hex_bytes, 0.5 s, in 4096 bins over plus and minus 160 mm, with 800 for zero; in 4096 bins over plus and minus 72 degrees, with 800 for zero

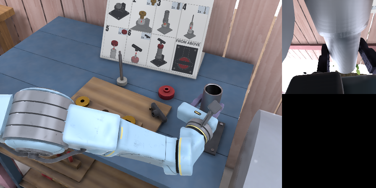R 205 526 496, 63 -4 77, -77 0 63, 48. Camera 1483, -1 69 72, 100 1 0

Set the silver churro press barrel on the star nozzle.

8117B87FE8007FB8061AD
